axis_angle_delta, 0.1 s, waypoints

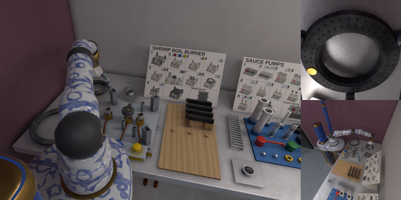R 662 248 20, 1 -1 -100, 100 -10 1, 136, tips 0 -78 147, 66 37 147, -64 35 147. Base. Camera -219 -205 701, 77 11 -62, 19 -98 6

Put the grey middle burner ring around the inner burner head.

position: -0.9 -0.2 5.0; rotation: 0.15 0.33 -0.93 0.5; gripper: 12.2; thumb: 0.0 3.2 0.5; index: -4.9 -2.8 0.0; middle: 4.8 -2.6 -0.2
base: -0.1 0.0 0.0
